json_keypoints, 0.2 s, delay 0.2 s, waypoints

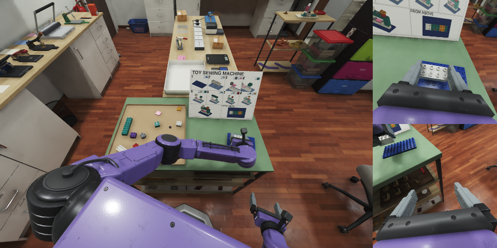R 336 -260 799, 82 0 -57, 0 -100 0, 94. L 604 -82 840, 82 14 -55, 17 -99 0, 63. Base. Head 23 54. Camera 118 28 1512, 54 23 -81, 39 -92 0
{"right": {"points": [237.2, -260.0, 867.9, 335.6, -203.1, 799.0, 335.4, -317.1, 799.1]}, "left": {"points": [505.7, -98.4, 906.4, 611.2, -122.4, 840.1, 597.3, -40.7, 840.0]}, "base": [0.0, 0.0, 0.000], "head": [0.401, 0.938]}

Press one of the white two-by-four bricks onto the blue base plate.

{"right": {"points": [237.1, -259.7, 868.0, 335.7, -202.7, 799.5, 335.6, -316.7, 799.4]}, "left": {"points": [505.9, -99.4, 901.3, 610.5, -118.9, 834.9, 598.4, -47.0, 834.7]}, "base": [-0.2, 0.0, 0.000], "head": [0.396, 0.934]}
